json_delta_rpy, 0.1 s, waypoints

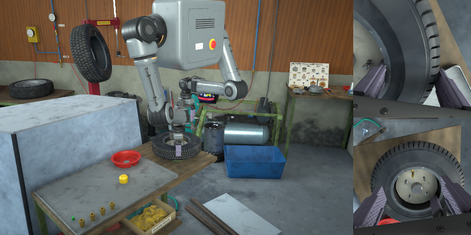R 219 -262 242, 0 0 -100, -100 5 0, 94. L 143 -96 101, 0 -1 -100, -69 72 -1, 78. Base. Camera -775 984 837, 61 -71 -35, -76 -65 -1

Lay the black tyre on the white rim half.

{"right": {"position": {"x": 0.4, "y": -0.4, "z": 0.2}, "grip": 0.58}, "left": {"position": {"x": 0.0, "y": 0.1, "z": -0.6}, "rotation": {"roll": -0.2, "pitch": -0.3, "yaw": 0.0}, "grip": 0.97}, "base": {"forward": -0.4, "left": 0.1, "turn_left": 0.0}}
